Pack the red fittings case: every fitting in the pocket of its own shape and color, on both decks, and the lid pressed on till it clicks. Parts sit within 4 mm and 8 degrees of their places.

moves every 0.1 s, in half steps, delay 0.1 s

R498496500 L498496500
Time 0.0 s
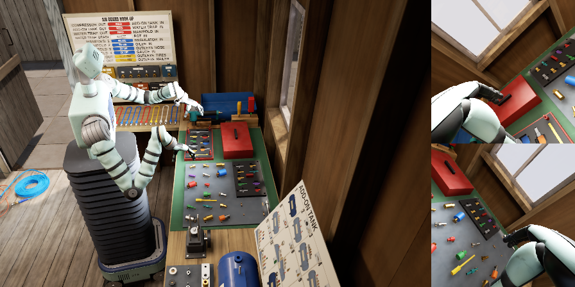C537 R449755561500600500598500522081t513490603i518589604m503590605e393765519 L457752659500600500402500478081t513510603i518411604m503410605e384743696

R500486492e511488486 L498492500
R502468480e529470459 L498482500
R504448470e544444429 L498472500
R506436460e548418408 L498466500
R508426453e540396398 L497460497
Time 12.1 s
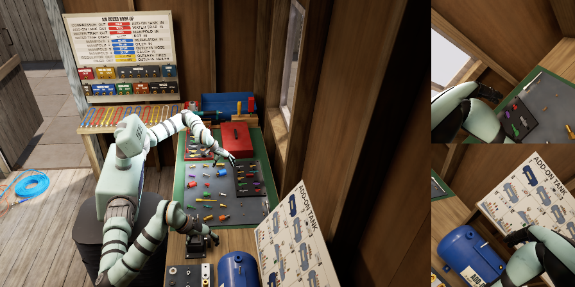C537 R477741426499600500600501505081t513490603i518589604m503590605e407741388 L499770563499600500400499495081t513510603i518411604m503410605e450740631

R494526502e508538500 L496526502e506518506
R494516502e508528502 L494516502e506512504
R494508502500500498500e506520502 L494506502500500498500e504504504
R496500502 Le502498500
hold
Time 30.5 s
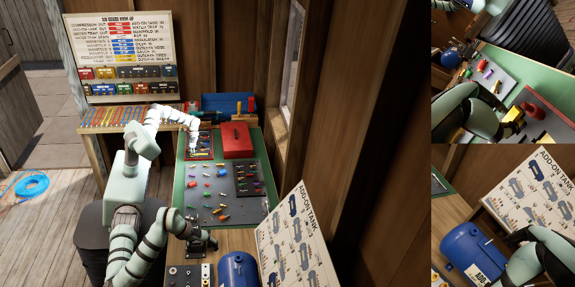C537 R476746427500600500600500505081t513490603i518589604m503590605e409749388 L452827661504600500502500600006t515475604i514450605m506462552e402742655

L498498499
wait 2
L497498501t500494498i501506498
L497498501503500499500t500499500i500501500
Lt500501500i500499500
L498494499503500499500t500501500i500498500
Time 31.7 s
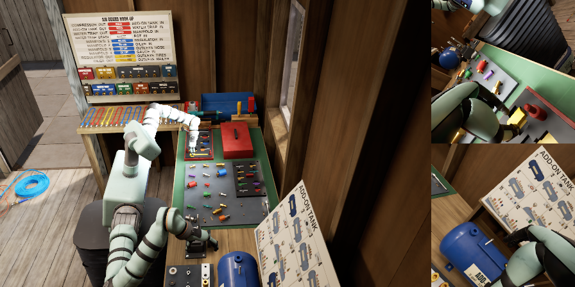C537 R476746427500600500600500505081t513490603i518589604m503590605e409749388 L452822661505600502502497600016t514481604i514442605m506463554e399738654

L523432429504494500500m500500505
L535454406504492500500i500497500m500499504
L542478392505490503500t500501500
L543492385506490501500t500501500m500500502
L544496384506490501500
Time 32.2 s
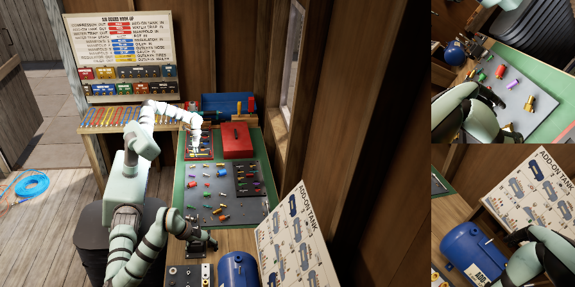C537 R476746426500600500600500505081t513490603i518589604m503590605e409748388 L460810638503600509495491599030t513490604i513432605m506463561e396734653

L544496384504490500500
L542498383504490500500
L542498383506488501500
L543498385506488501500e583536495
L542498383506488501500e597532485
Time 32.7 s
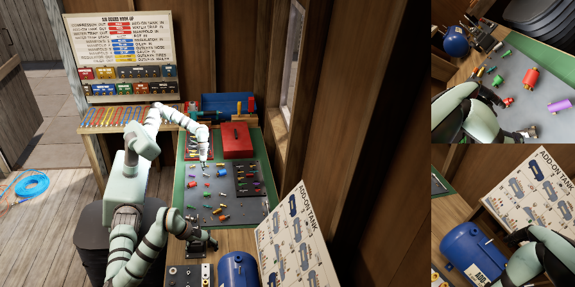C537 R476746427500600500600500505081t513490603i518589604m503590605e409748388 L472810606499599517485483597030t513490604i513432606m506464562e412742653

L542498383506490501500
L544498384506490501500
L544498384506488501500
L542498383508488503500
L541498384508490503500
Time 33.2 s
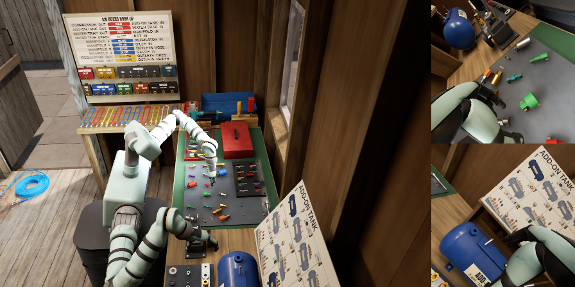C537 R476746426500600500600500505081t513490603i518589604m503590605e409749388 L484810574494597524475475594030t513490604i513432606m506464562e442750641

L542498383506490501500
L544498384506490501500e590508401
L543500385506490501500e580504394
L540506391504492500500e567508393
L531524413504494500500
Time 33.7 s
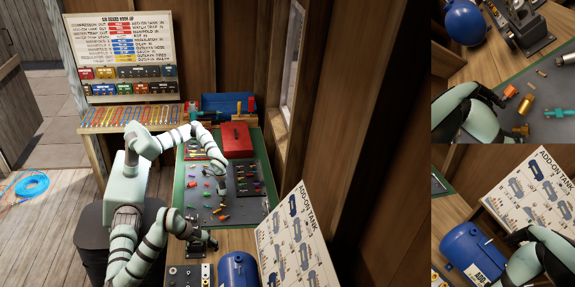C537 R476746426500600500600500505081t513490603i518589604m503590605e409749388 L496811543488595530467468589030t513490604i513432606m506464562e465752613

L521540440503494499500
L510542469
L502534489
L498518499
L497504501
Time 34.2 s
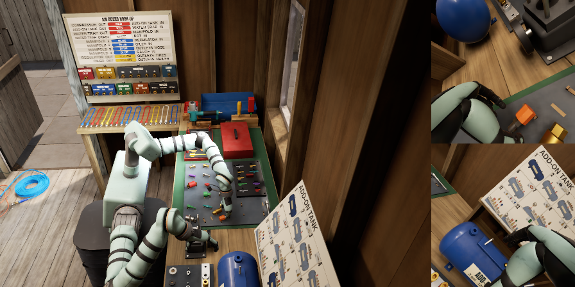C537 R476746426500600500600500505081t513490603i518589604m503590605e409749388 L500820531487594532465466587030t513490604i513432606m506464562e469758604

L497500501500500500500
hold
L497498501t500497500i500503500
L491510499t500494500i500505500
L485522498
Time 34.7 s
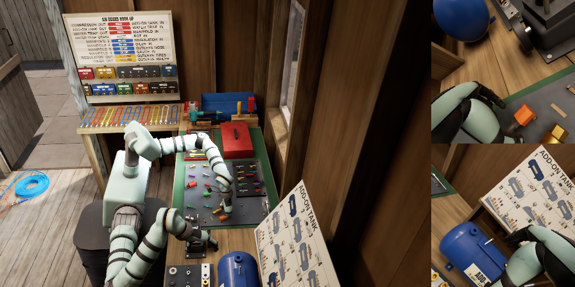C537 R476746426500600500600500505081t513490603i518589604m503590605e409749388 L500821531487594532464466587028t513489604i513433606m506464562e469759604

L487526499t500495500i500505500
L493526500t500496500i500505500
L496520500t500496500i500505500
L497512501t500496500i500506500
L498504503t500496500i500506500
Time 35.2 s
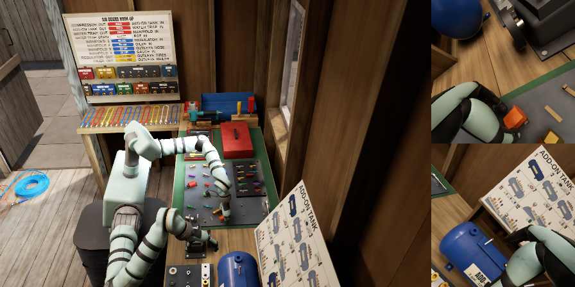C537 R476746426500600500600500505081t513490603i518589604m503590605e409749388 L498828530487594532465466587018t513482604i513441606m506464562e469763603

Lt500496500i500506500
Lt500501500i500506500
Lt500497499i500504499
Lt500492498i501508497m500500498
Lt501485497i502512496m500500497
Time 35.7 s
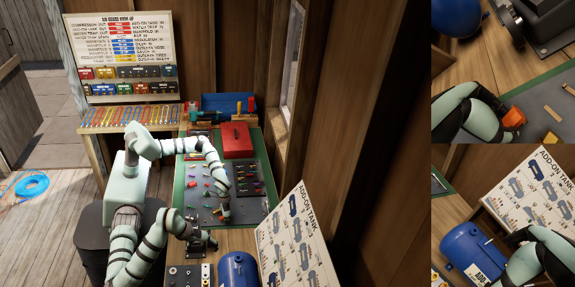C537 R476746426500600500600500505081t513490603i518589604m503590605e409749388 L498829530487594532465466587013t513481604i513446606m506464562e469763603

Lt501485497i502512496
Li502512496m500500497
L497498501t501486496i502513496m500500497
hold
Lm500500497
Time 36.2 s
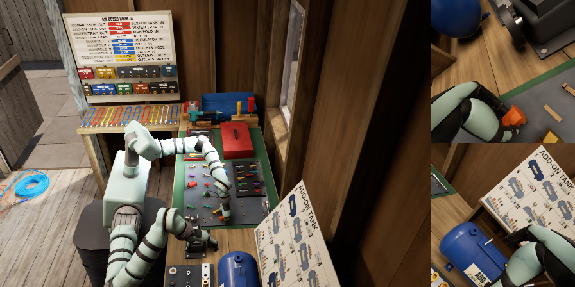C537 R476746426500600500600500505081t513490603i518589604m503590605e409749388 L498829530487594532465466587011t513479604i513447605m506463558e469763603

hold
hold
L497474505m500500498
L496446510
L490428531498502499500
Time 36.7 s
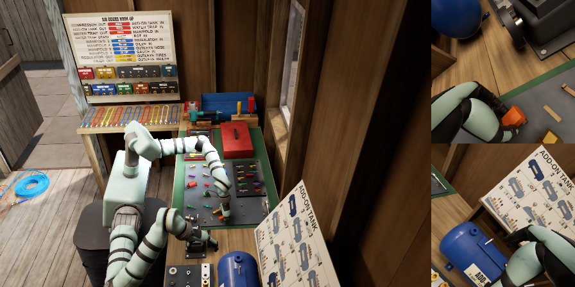C537 R477746426500600500600500505081t513490603i518589604m503590605e409749388 L498825531487594532464466587011t513478604i513446605m506463555e469760605

L484422560497504498500m500499499
L479440591494506499500
L475466612494508499500
L473486620494508499500e428486597
L472494621493508500500e421486590
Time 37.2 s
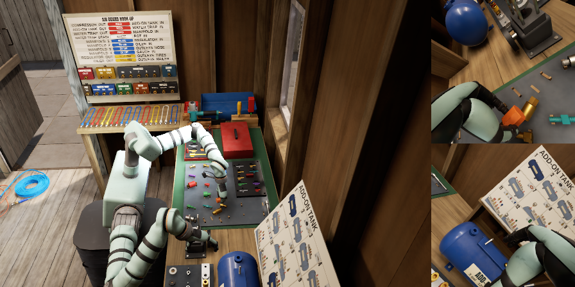C537 R476746426500600500600500505081t513490603i518589604m503590605e409749388 L493811553491596528468471590012t513478604i513446605m506462553e455752629

L471496623493508500500
L471498623494508499500
L472498624494510499500
L472498621491510499500
L472498621491508499500
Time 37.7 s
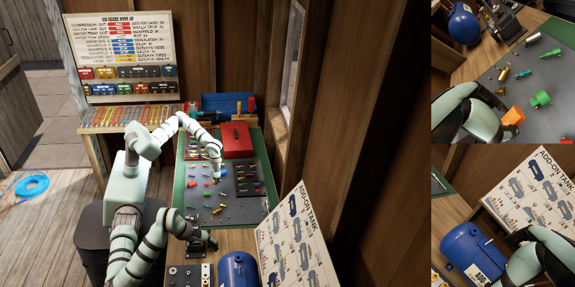C537 R476746426500600500600500505081t513490603i518589604m503590605e409749388 L486811586495598521476479595011t513478604i513446605m506462553e429748649

L473498622494508499500
L472500624494510499500
L471498623493510500500
L473498622493510500500
L473498622493508500500
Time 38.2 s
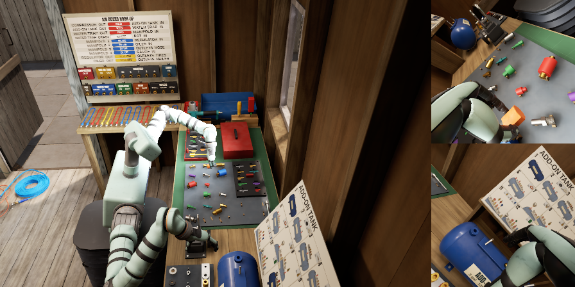C537 R476746426500600500600500505081t513490603i518589604m503590605e409749388 L480810620498599513484487598011t513478604i513446605m506462553e411742654

L472498621494508499500
L471498623494510499500
L471498623493508500500
L472500621493508500500
L473504620496508500500e532524498
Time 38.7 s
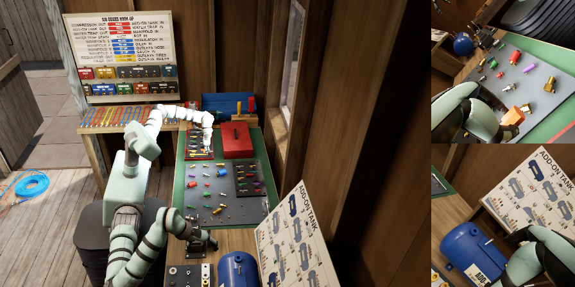C537 R476746427500600500600500505081t513490603i518589604m503590605e409749388 L473810653500600504492496600011t513478604i513446605m506462553e409744654

L474512613496506500500
L480530589497506501500
L484550560499506502500
L490546531
L496534510
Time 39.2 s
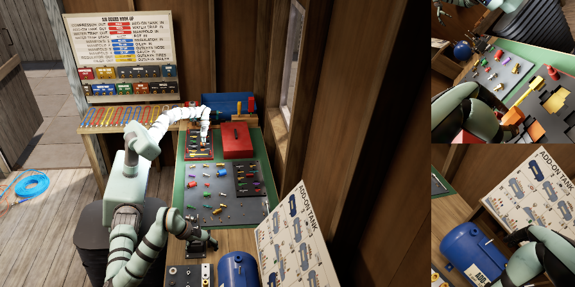C537 R476746427500600500600500505081t513490603i518589604m503590605e409749388 L468819677500600499497501600011t513478604i513446605m506462553e421756653

L497518501
hold
hold
hold
hold
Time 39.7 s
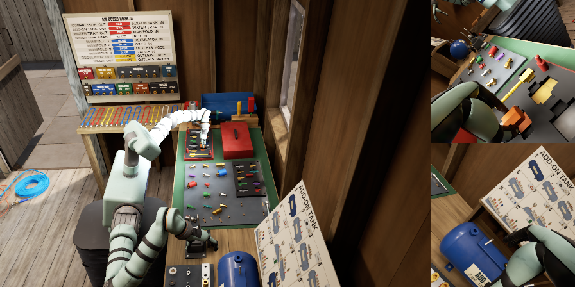C537 R476746427500600500600500505081t513490603i518589604m503590605e409749388 L468823678500600500498500600011t513478604i513446605m506462553e422758652

hold
hold
L498494496
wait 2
Lt502487497
hold
L498498499
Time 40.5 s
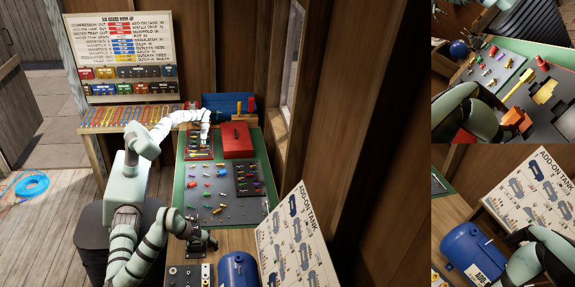C537 R476746427500600500600500505081t513490603i518589604m503590605e409749388 L468822677500600500498500600012t513478604i513446605m506462553e422757652

L498502499500498500500
L498510499
L497518498
L497518498
L498510499
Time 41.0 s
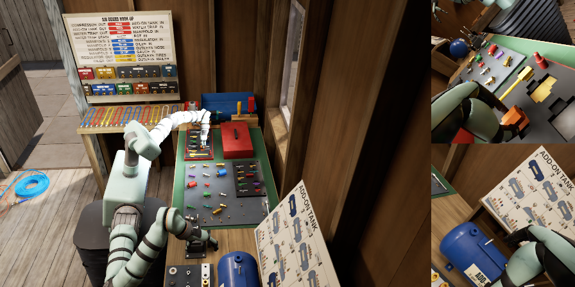C537 R476746427500600500600500505081t513490603i518589604m503590605e409749388 L468826677500600500497500600012t514478604i513446605m506462553e422760652

L498504499
hold
hold
hold
Lt501493498i501507498
L499496497503500499500t499500500i500501500
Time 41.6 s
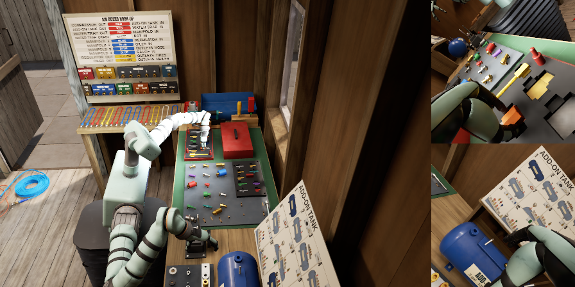C537 R476746427500600500600500505081t513490603i518589604m503590605e409749388 L468827677500600500497500600012t514478604i513446605m506462553e423761652

L499496497504500500500t500501500i500499500
Lt500501500i500498500
L498494496t500502500i500498500
L498488496t500503500i500497500
L498466496t500508500i500491500m500501503
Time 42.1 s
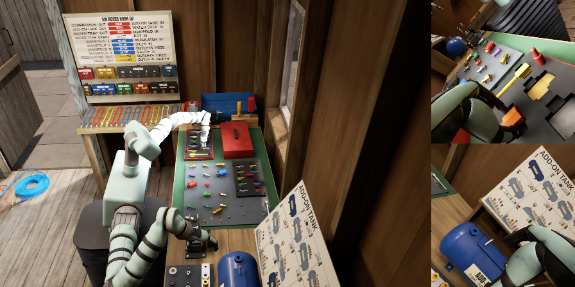C537 R476746427500600500600500505081t513490603i518589604m503590605e409749388 L468826677499600502497498600016t513481604i513443606m506462553e422759652

L499444490t500512500i500486500m500501506
L502434463t500509500m500501506
L503432434m500500505
L505450409m499500504
L508474392
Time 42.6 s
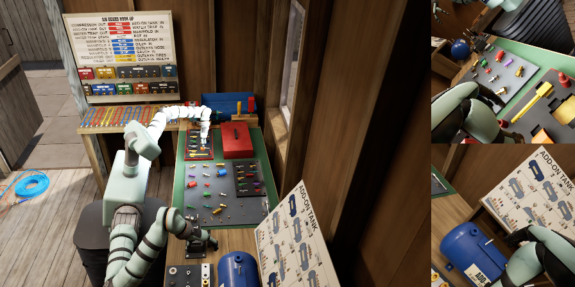C537 R476746427500600500600500505081t513490603i518589604m503590605e409749388 L469812664499600503497497600033t513492604i513430606m506464561e411745654

L510490386
L509496383t499500500m500500501
L509496383497498498500
L509496383
L509498383496500500500
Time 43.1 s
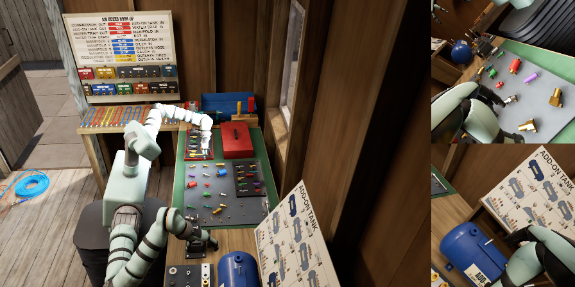C537 R476746427500600500600500505081t513490603i518589604m503590605e409749388 L472811632500600503496497600033t512492604i513429606m505464562e406740654

L511498384
L511498384
L509498383e538510495
L509496383497500498500e546514494
L509496383
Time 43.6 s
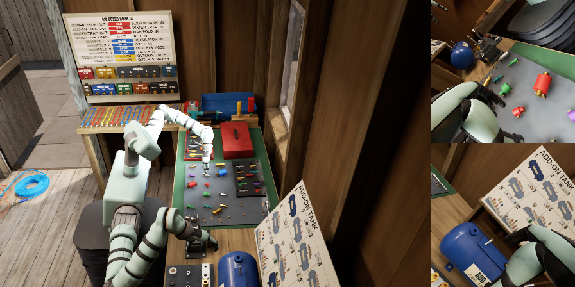C537 R476746427500600500600500505081t513490603i518589604m503590605e409748388 L474810600500600502496498600033t512492604i513429606m505464562e415743653

L510500386
L509504390
L507522410496500500500
L504536437
L501538468
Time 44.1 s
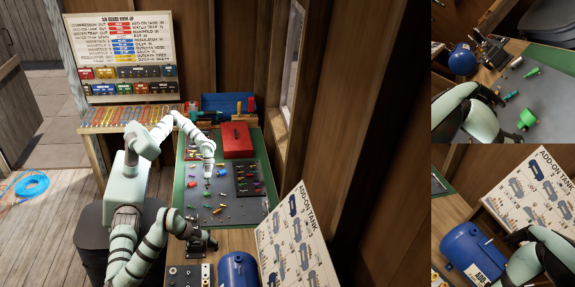C537 R476746426500600500600500505081t513490603i518589604m503590605e409749388 L477815574500600500496500600033t512492604i513429606m505464562e430752648

L499532490
L497518498
hold
hold
hold
hold
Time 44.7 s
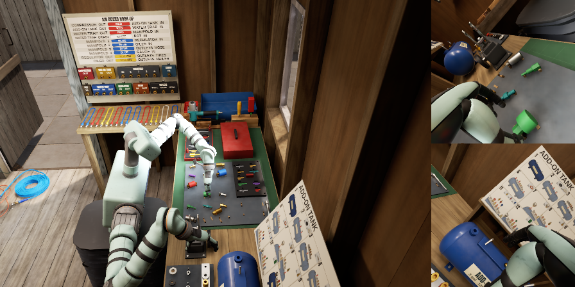C537 R476746426500600500600500505081t513490603i518589604m503590605e409749388 L477820572500600500496500600033t512492604i513429606m505464562e432755648

hold
L498498503
hold
L499496502
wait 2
L491510499t500497500i499502500
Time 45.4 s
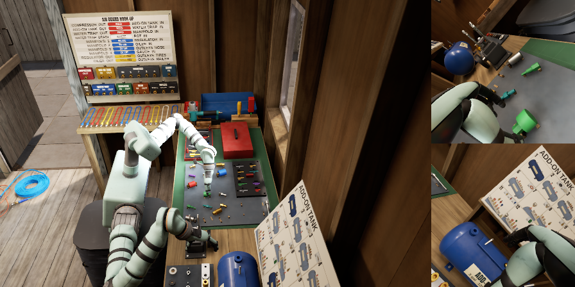C537 R476746426500600500600500505081t513490603i518589604m503590605e409749388 L477820573500600500496500600033t512492604i513429606m505464562e432754648

L484524499t500495500i499504500
L486528500
L493526500t500496500i500504500
L496520500t500496500i500505500
L497512501t500496500i500505500
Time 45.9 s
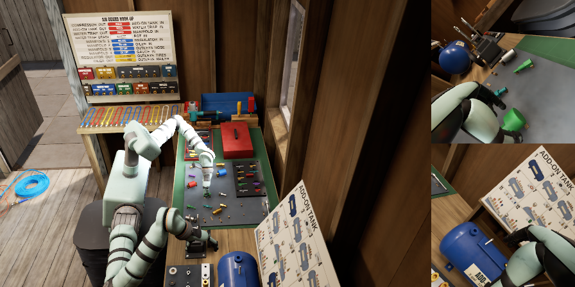C537 R476746426500600500600500505081t513490603i518589604m503590605e409749388 L474827573500600500496500600025t513486604i512434606m505464562e432758648

L497504501t500496500i500506500
Lt500496500i500506500
Lt500496500i500507500
Lt500496500i500507500
Lt500496500i500507500
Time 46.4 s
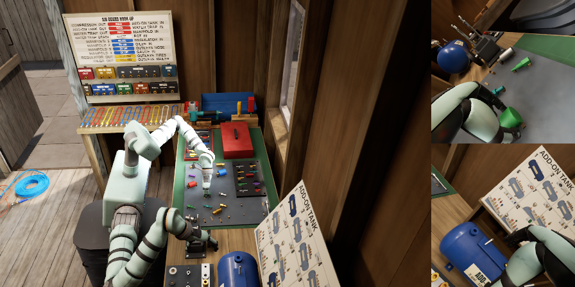C537 R476746426500600500600500505081t513490603i518589604m503590605e409749388 L474828573500600500496500600016t513482605i512442606m505464562e432758648

Li501505499
Lt501492498i502509497m500500498
Lt501486496i502514495m500500497
L499494502t501485496
L497474501t501484496i502514496m500500497
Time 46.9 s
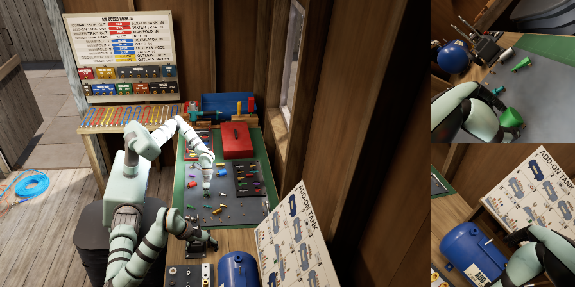C537 R476746426500600500600500505081t513490603i518589604m503590605e409749388 L474828573500600500496500600014t513481604i513445605m505464560e432758648

L497450505500504500500m500500497
L492434528502522501500t501485497
L488426554502544501500m500500497
L483442581500560500500
L479466602500568500500
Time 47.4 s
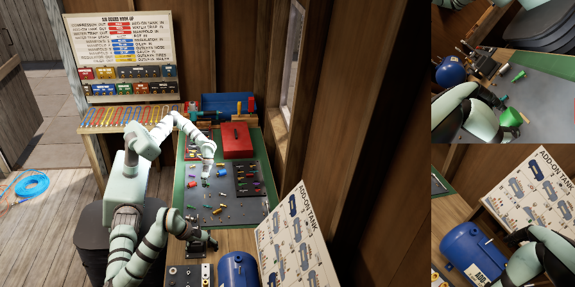C537 R476746426500600500600500505081t513490603i518589604m503590605e409749388 L472812584501600500526499597014t513480605i513444606m505463556e426750650

L478484611499572502500m500500498
L478494611501572503500
L478498607502574501500
L478498604502574501500m500499498e506484499
L479498602503574502500
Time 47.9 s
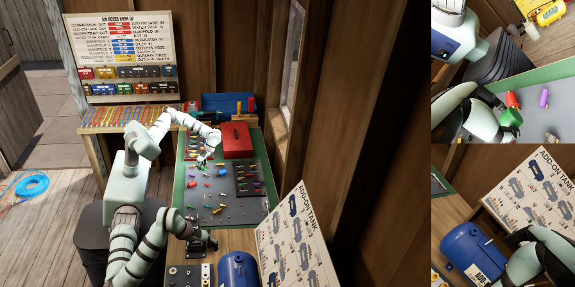C537 R476746427500600500600500505081t513490603i518589604m503590605e409749388 L467811614501600498582500558014t513480605i513444606m505463554e423745651

L478498599504574500500
L479498598504574500500
L478498599504574500500
L478498599502574501500
L478498599502574501500
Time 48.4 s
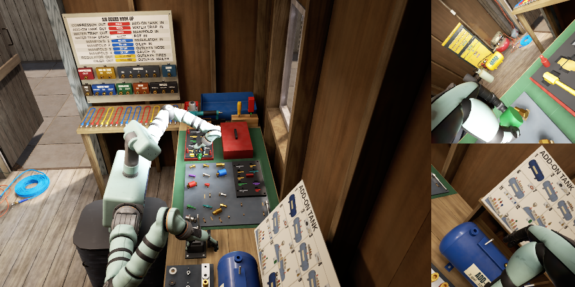C537 R476746427500600500600500505081t513490603i518589604m503590605e409749388 L462811642501600498600499491015t513480605i513444606m505462552e419741651

L480496601504574500500
L480496601504574500500t502485496
L479498602503574499500
L477498606503574499500
L475496609503576499500
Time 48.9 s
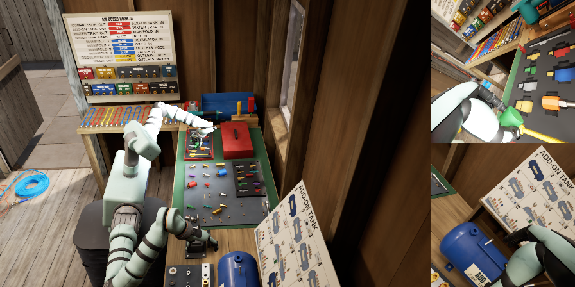C537 R476746427500600500600500505081t513490603i518589604m503590605e409748388 L457811670500600499571499429015t513480604i513444606m505462552e406737653

L476498610503574499500
L476502610503572499500
L477510606503566499500
L480526584502556497500
L487542555502544497500
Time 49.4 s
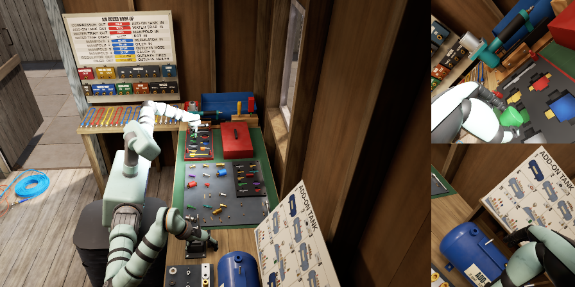C537 R476746427500600500600500505081t513490603i518589604m503590605e409748388 L452815698500600499515499401015t513480604i513444606m505462552e393735653

L492542528503526499500
L494532510503510499500
L496516502501504498500
hold
hold
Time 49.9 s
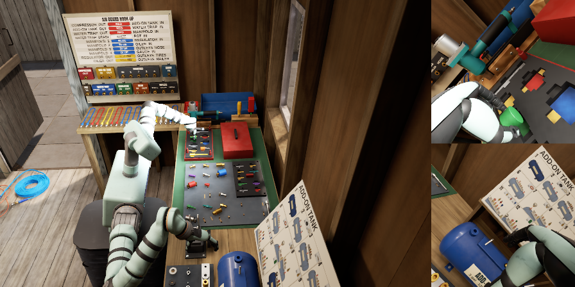C537 R476746427500600500600500505081t513490603i518589604m503590605e409748388 L452822702500600500502500400015t513480604i513444606m505462552e395736654

hold
hold
L498500499501498503500
L498506499500496504500
L498516499
L498522499
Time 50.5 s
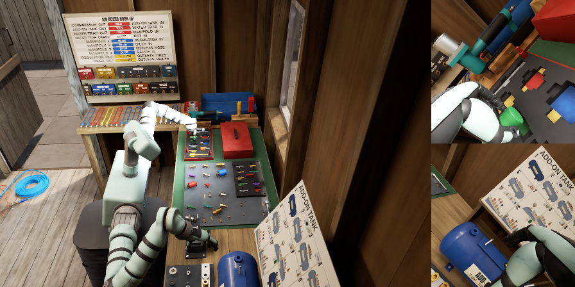C537 R476746427500600500600500505081t513490603i518589604m503590605e409748388 L451824702498600500504500400015t513480604i513444606m505462552e397737654

L496516500t502486497
L498510499
hold
hold
hold
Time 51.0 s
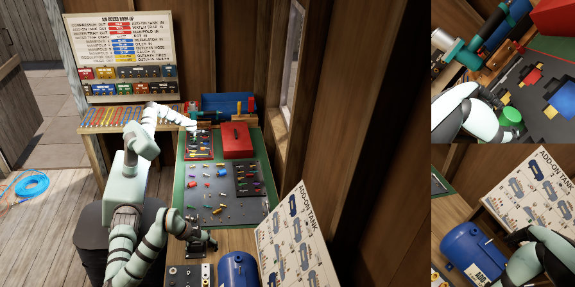C537 R476746426500600500600500505081t513490603i518589604m503590605e409748388 L451826702498600500504500400015t513480604i513444606m505462552e398738654

hold
L500492500
L503482499499500506500
L506482501500502533500
L509484501500504557500
L507490497498502541500
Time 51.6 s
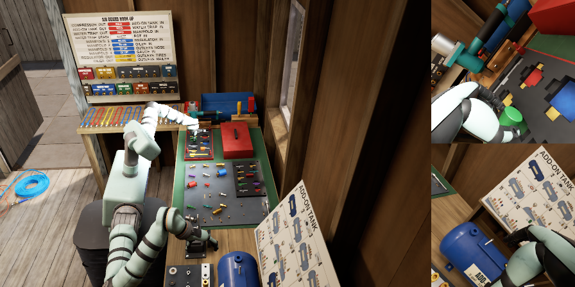C537 R476746427500600500600500505081t513490603i518589604m503590605e409748388 L452824702481598500503501400015t514480605i513444606m505462552e405740654

hold
L498494499501500503500
hold
hold
hold
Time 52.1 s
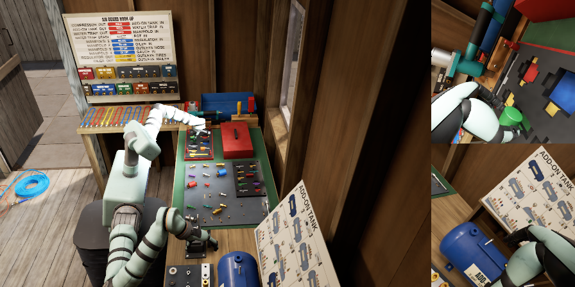C537 R476746427500600500600500505081t513490603i518589604m503590605e409748388 L452823702469595500502500400015t514480605i513444606m505462552e407741654

hold
L499498497
hold
hold
hold
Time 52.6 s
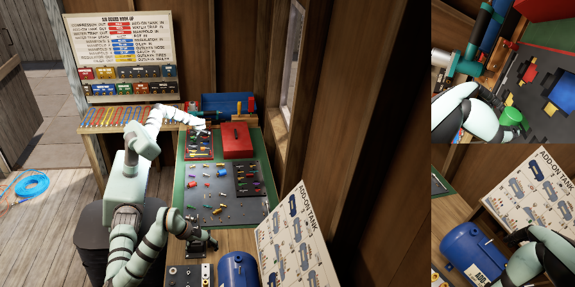C537 R476746427500600500600500505081t513490603i518589604m503590605e409748388 L452823702469595500502501400015t514480605i513444606m505462552e407741654

L496508500500502500500
L494520499
L496516500
L497506501
L498500499
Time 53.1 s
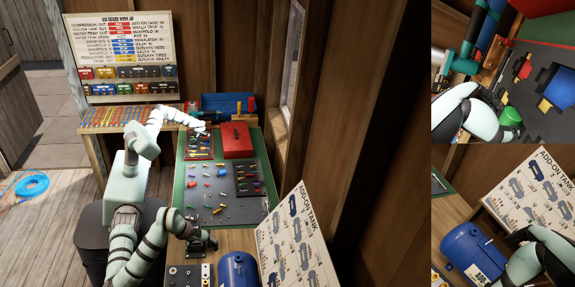C537 R476746427500600500600500505081t513490603i518589604m503590605e409748388 L451827702469595500502500400015t514480605i513444606m505462552e408743654

hold
hold
Lt501489497i501511497
L497498501498500499500t500496499i500504499
L497498501496500500500t500501500i500499500
Lt500501500
